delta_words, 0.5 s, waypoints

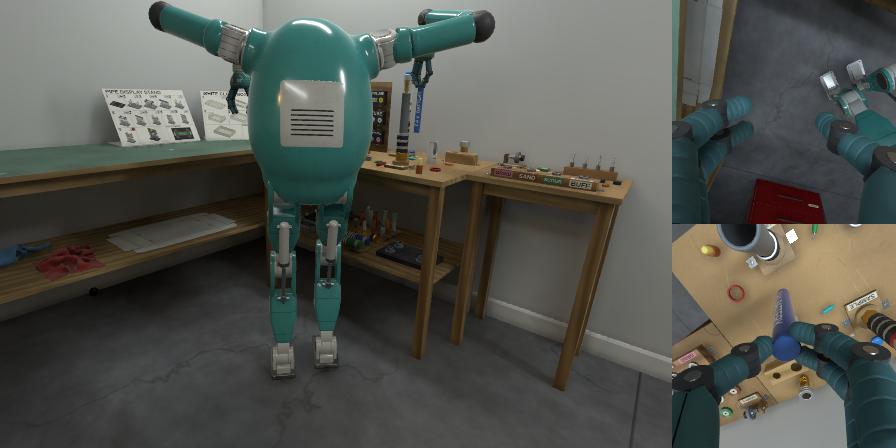R 343 -34 1686, 0 100 -1, -41 1 91, 13, tips 0 -16 144, 12 12 145, -12 16 147. L -391 92 1704, -1 100 1, 91 1 -41, 50, tips 0 34 146, 12 -33 147, -12 -33 147. Base. Camera 1074, 1 32 95, 100 -3 0

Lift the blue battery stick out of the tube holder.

R left 1 up 1 tipaway 0 close 13t500524488i500483492m500478491 L left 1 open 1t500500500i500500500m500500500 B497577647
